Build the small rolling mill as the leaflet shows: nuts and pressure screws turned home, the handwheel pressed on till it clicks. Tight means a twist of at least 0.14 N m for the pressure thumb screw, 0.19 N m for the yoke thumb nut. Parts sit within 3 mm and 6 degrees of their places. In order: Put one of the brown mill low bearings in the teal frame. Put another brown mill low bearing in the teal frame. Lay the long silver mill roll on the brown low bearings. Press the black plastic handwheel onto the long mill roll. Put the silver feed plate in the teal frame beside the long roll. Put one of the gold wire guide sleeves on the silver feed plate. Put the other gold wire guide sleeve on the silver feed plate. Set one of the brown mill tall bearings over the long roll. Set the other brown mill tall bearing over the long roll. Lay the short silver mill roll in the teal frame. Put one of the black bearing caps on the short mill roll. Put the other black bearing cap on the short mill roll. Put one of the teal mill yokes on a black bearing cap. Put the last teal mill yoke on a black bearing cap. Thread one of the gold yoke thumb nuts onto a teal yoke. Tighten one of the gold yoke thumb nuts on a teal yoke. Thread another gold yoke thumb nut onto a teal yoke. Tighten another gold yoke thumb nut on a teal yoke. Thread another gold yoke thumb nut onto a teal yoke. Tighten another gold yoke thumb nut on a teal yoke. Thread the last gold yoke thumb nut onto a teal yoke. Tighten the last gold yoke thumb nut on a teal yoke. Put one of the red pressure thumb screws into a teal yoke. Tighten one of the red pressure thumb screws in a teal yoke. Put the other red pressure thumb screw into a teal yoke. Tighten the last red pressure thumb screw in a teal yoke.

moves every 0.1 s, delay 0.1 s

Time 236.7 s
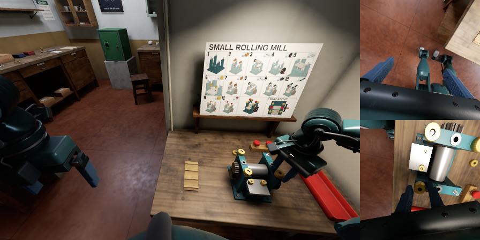C539 R580607310500600500456500590032e631544256 L436577286501600500599499513110e373513246

R500500500500441500500
R500500500499442500500
R500500500500442500500
R500500500500444500468
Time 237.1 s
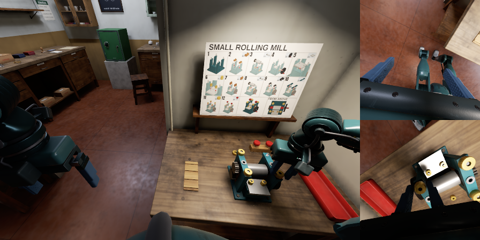C539 R580607310500600499404500527032e631544256 L436577286501600500599499513110e373513246

R500500500500460500500
R500500500500483500500
hold
R501500500500502500500
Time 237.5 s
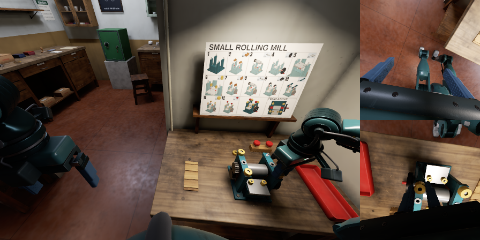C539 R580607310500600500404500471024e631544256 L436577286501600500599499513110e373513246

R501500500500519500500
R501500500500541500500
R500500500500555500500
R500500500500558499500
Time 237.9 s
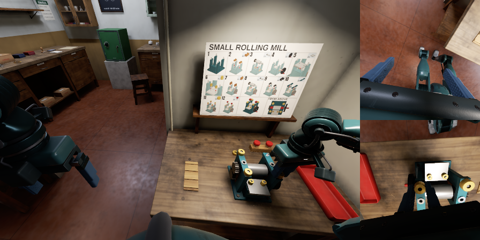C539 R580607310500600500400500499024e631544256 L436577286501600500599499513110e373513246

R500500500500559499500
R500500500500558500500
R500500500500558500500
R500500500500559499500
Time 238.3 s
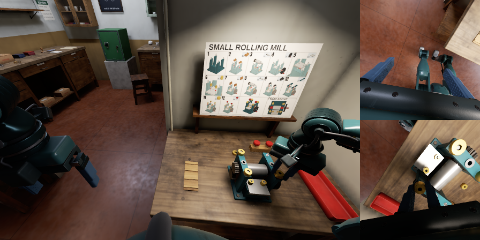C539 R580607310500600500433500574024e631544256 L436577286500600500599499513110e373513246

R500500500500558499500
R500500500500558500500
R500500500500558500500
R500500501500559500500
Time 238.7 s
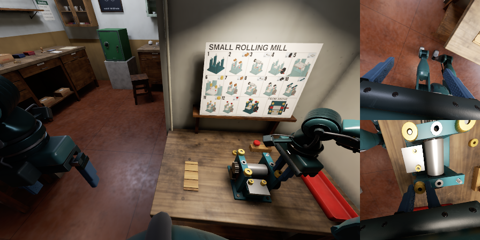C539 R580607310500600500510500599024e631544256 L436577286500600500599499513110e373513246

R500500501500558500500
R500500501500558500500
R500501501500558500500
R500501501500558499500
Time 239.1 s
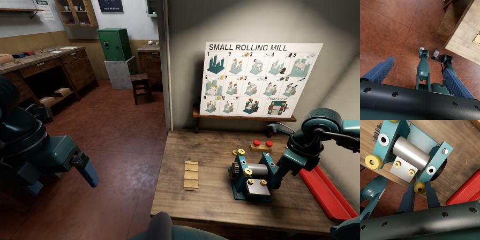C539 R580607310500600500582500558024e631544256 L436577286500600500599499513110e373513246

R500501501500558499500
R500501501500558500500
R501501501500559500500
R501501501500558499500
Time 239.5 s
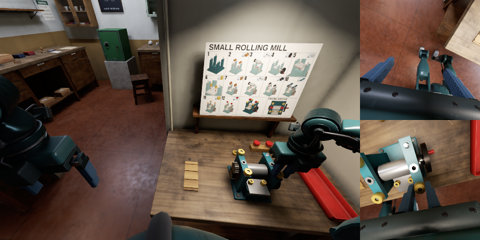C539 R580607310500600499597500477024e631544256 L436577286500600500599499513110e373513246

R501501501500558499500
R501501501500559499500
R501501501500559499500
R501501501500558499500
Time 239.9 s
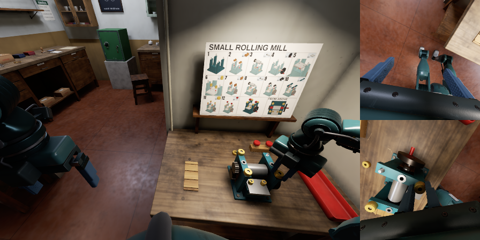C539 R580607310500600500547500412024e631544256 L436577286501600500599499513110e373513246

R501501501500558499500
R501501501500557499500
R501501500500539500500
R501500500500517500500
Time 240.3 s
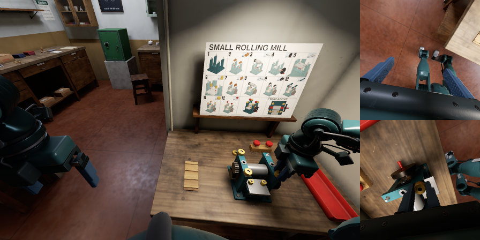C539 R580607310500600500466500406024e631544256 L436577286501600500599499513110e373513246

hold
hold
R501500500500500500510
R501500500500500500508
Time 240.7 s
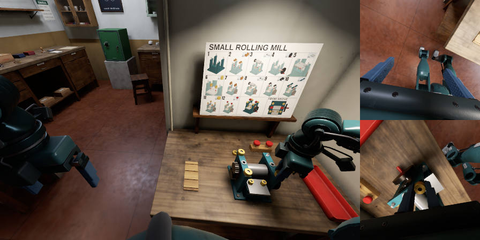C539 R580607310500600500452500412024e631544256 L436577286501600500599499513110e373513246

hold
hold
R499501500499498500500
R500501500499480500500
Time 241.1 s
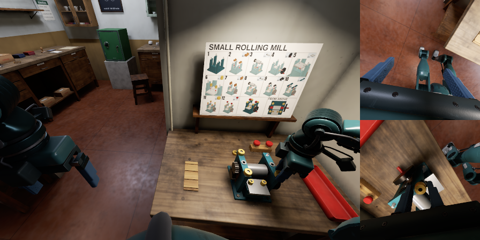C539 R580607310500600500452500412032e631544255 L436577286501600500599499513110e373513246

R500500501500458500500
R500499500501445500500
R500500500500442500500
R500500500500442500500
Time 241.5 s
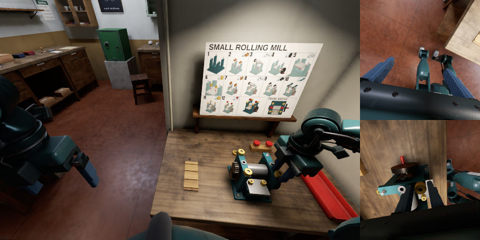C539 R580607310500600500511500401032e631544256 L436577286500600500599499513110e373513246

R500500500500442500500
R500500500500442500500
R500500500500441500500
R500500500500441501500
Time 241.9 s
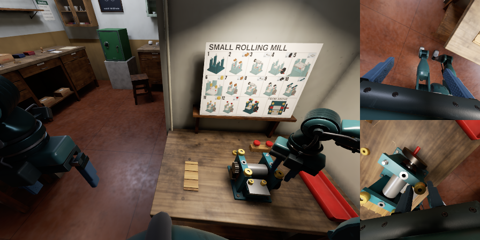C539 R580607310501600499581499442032e631545256 L436577286501600500599499513110e373513246

R500500500500442501500
R500500500500442500500
R500500500500442500500
R500500500500441500500
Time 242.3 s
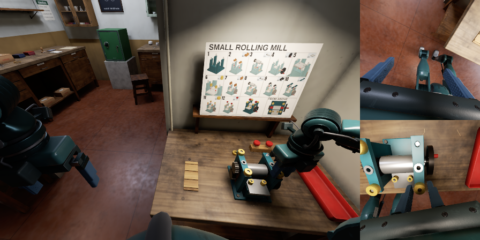C539 R580607310501600500598500522032e631544256 L436577286500600500599499513110e373513246

R500500500500441500500
R500500500500442500500
R500500500499442501500
R500500500499442501500
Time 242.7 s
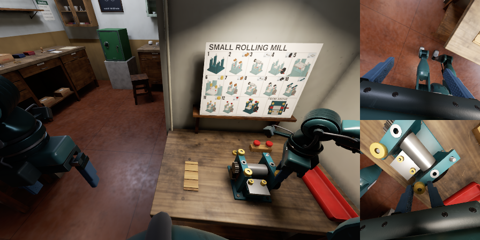C539 R580607310501600500548500588032e631545256 L436577286500600500599499513110e373513246

R500500500500442500500
R500500500501441500500
R500500500500441500500
R500500500499442500500
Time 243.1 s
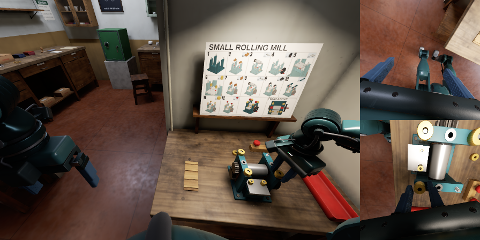C539 R580607310500600500466500594032e631544256 L436577286501600500599499513110e373513246

R500500500499442500500
R500500500500442501500
R500500500500442501500
R500500500500442500500
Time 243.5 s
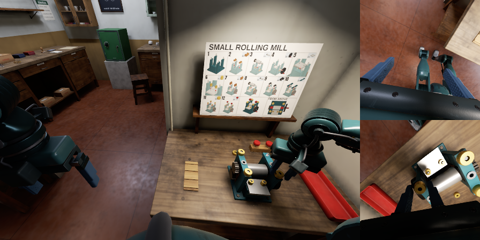C539 R580607310500600500407500537032e631545256 L436577286501600500599499513110e373513246

R500500500500443500468
R500500500500461500500
hold
R501500500500497500500
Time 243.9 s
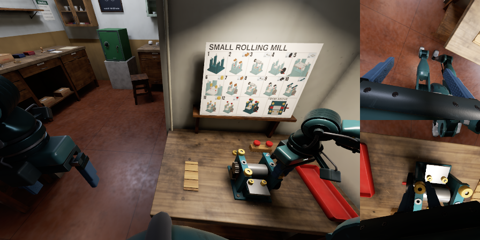C539 R580607310500600500404500472024e631545256 L436577286501600500599499513110e373513246

R501500500500501500500
R501500500500519500500
R501500500500542500500
R501500500500555499500
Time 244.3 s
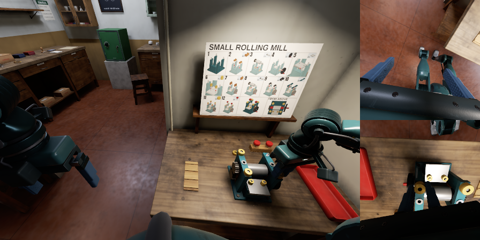C539 R580607310500600500401500489024e631544256 L436577286501600500599499513110e373513246

R501500500500559499500
R500500500500559499500
R500500500500558499500
R500500500500558500500
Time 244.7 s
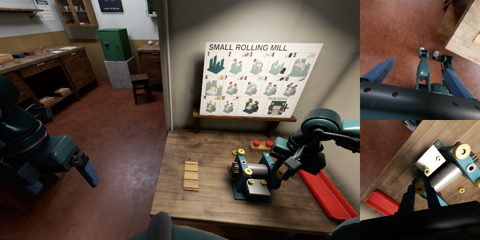C539 R580608310500600500426500567024e631545256 L436577286500600500599499513110e373513246

R500500500500558500500
R500500500500558500500
R500500500500558499500
R500500501500558499500
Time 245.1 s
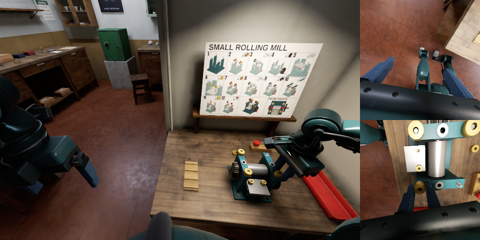C539 R580608310500600500500500600024e631544256 L436577286500600500599499513110e373513246

R500500501500559500500
R500500501500558500500
R500500501500558500500
R500500501500559500500
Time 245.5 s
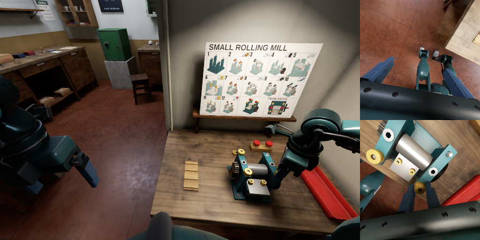C539 R580608310500600499575500566024e631545256 L436577286500600500599499513110e373513246

R500500501500559500500
R500500501500558499500
R500500501500558499500
R501500501500558499500
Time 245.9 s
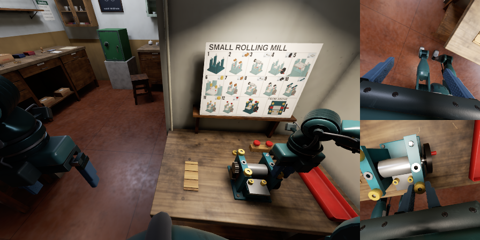C539 R580608310500600499599500488024e631545256 L436577286500600500599499513110e373513246

R501500501501559499500
R501500501500558499500
R501500501500559499500
R501500501500559499500
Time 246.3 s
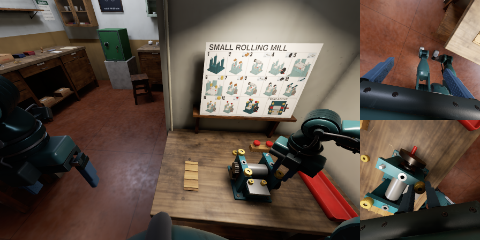C539 R580608310500600499557500418024e631544256 L436577286501600500599499513110e373513246

R501500501500558499500
R501500501500559499500
R501500501500557499500
R501500501500539499500
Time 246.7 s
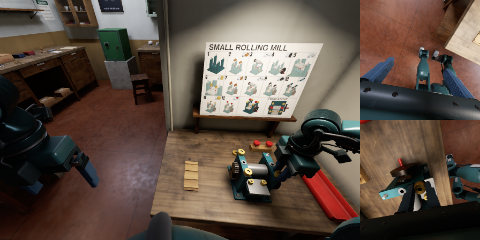C539 R580608310500600500475500403024e631545256 L436577286501600500599499513110e373513246

R501500500500516500500
hold
hold
R501500500500500499510
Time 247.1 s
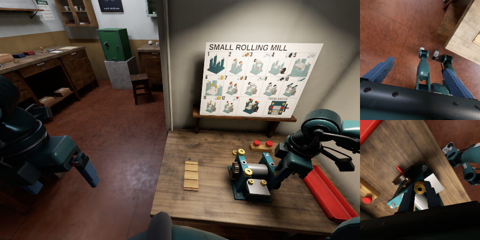C539 R580608310500600500453500412024e631544256 L436577286501600500599499513110e373513246

R501500500500500499508
hold
hold
R500500500499498500500
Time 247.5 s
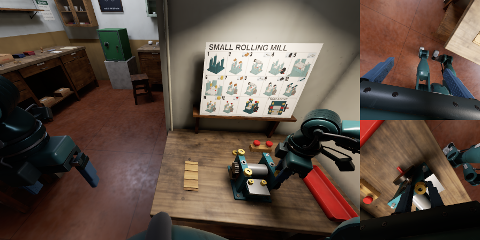C539 R580608310501600500452500412032e631545256 L436577286500600500599499513110e373513246

R500500500499481501500
R500500500500458501500
R500500500500444500500
R500500500500442500500
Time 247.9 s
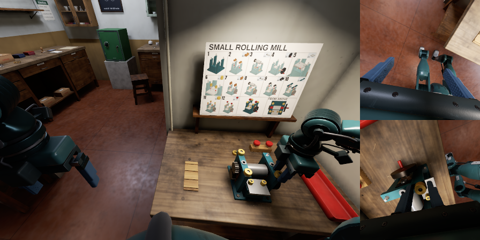C539 R580608310500600499490499401032e631545256 L436577286500600500599499513110e373513246

R500500500500441500500
R500500500500440500500
R500500500500441501500
R500500500500441501500
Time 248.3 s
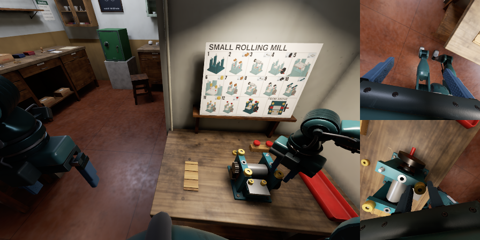C539 R580608310501600499569499427032e631545256 L436577286500600500599499513110e373513246

R500500500500441500500
R500500500500441500500
R500500500500441500500
R500500501500441501500
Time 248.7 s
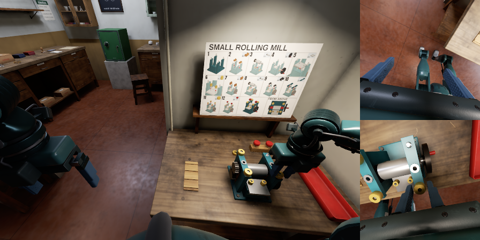C539 R580608310501600499600499504032e631545256 L436577286501600500599499513110e373513246

R500500500500441501500
R500500500500441500500
R500500500500441500500
R500500500500440500500
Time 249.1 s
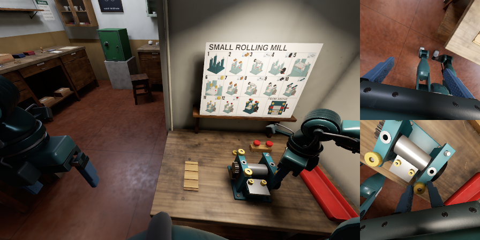C539 R580608310501600500563500578032e631545256 L436577286500600500599499513110e373513246

R500500500500441500500
R500500500500441500500
R500500500499441500500
R500500500499441500500
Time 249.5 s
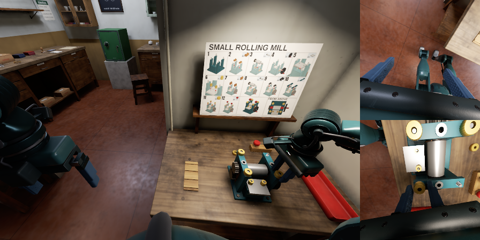C539 R580608310501600500482500598032e631545256 L436577286501600500599499513110e373513246

R500500500500441501500
R500500500500442501468
R500500500500460500500
R500500500500483500500
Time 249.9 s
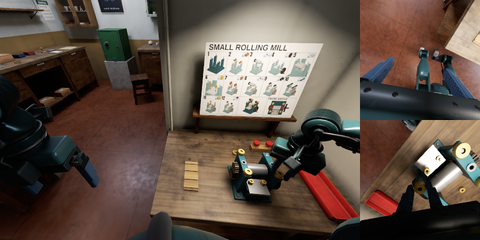C539 R580608310500600500415500553025e631545256 L436577286500600500599499513110e373513246

hold
R500500500500502500500
R500500500500519500500
R500500500500541499500
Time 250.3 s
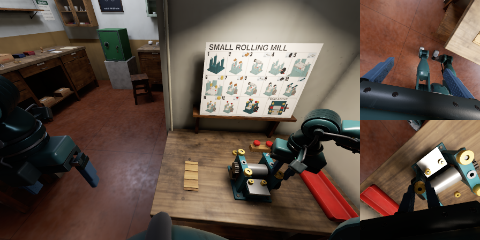C539 R580608310500600500414500550024e631545256 L436577286500600500599499513110e373513246

R500500500500554499500
R500500500500556500500
R500500500500557500500
R500500500500558500500
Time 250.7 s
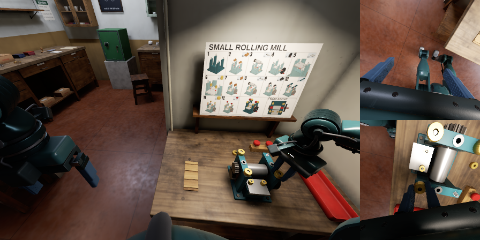C539 R580608310500600500472500596024e631545256 L436577286500600500599499513110e373513246

R500500500500557500500
R500500501500557500500
R500500501500557499500
R500500501500557499500
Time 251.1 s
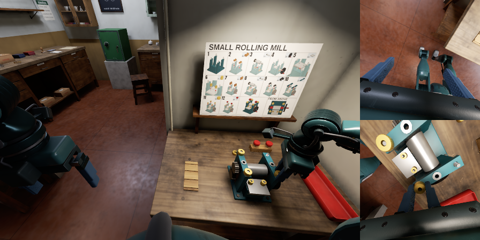C539 R580608310500600500552500585024e631544256 L436577286500600500599499513110e373513246

R500500501500557500500
R500500501501557500500
R500500502501557499500
R501500501500556499500
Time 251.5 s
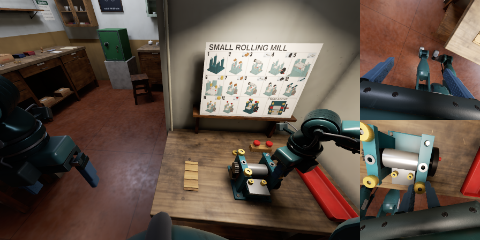C539 R580608310500600500598500520023e631545256 L436577286501600500599499513110e373513246

R501500501500544500500
R501500501500527500500
R501500501500516500500
R501500501500513500500
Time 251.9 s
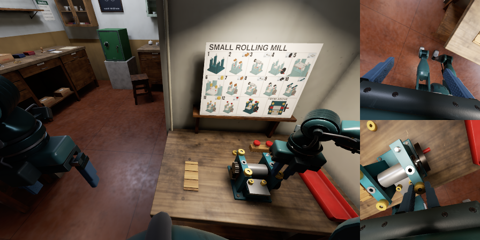C539 R580608310500600499594500466023e631545256 L436577286501600500599499513110e373513246

R501500501500514500500
R501500501500514500500
R501500501500514500500
R501500501500514500500
